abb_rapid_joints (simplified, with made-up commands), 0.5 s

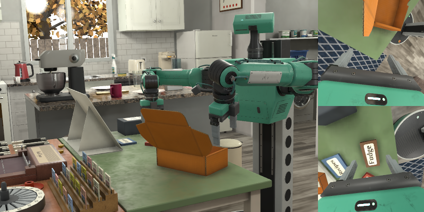R joints 90 83 -89 132 90 -90 -12, 401 -377 77, 1 0 -100, -87 49 0, 83. L joints 100 29 -97 47 114 -107 -63, 724 296 176, -29 -19 -94, -95 -8 31, 99. Torso joints 521. Base. Camera 1753 1032 457, -70 -70 -15, -70 71 -4
T_ROB_R: MoveAbsJ [90.3,83.0,-89.3,132.2,90.4,-90.3,-11.7], v10, fine, tool0;
T_ROB_R: g_MoveTo 82.6;
T_ROB_L: MoveAbsJ [100.4,29.3,-97.5,47.2,114.4,-106.8,-63.3], v10, fine, tool0;
T_ROB_L: g_MoveTo 99.1;
Set_torso [520.9];
Set_base [0.0,0.0,0.0];

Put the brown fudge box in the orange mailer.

T_ROB_R: MoveAbsJ [86.2,81.7,-91.4,131.4,85.9,-86.0,-11.6], v80, fine, tool0;
T_ROB_R: g_MoveTo 76.6;
T_ROB_L: MoveAbsJ [100.4,29.4,-97.5,47.3,114.5,-106.8,-63.2], v10, fine, tool0;
Set_base [0.2,0.0,0.0];
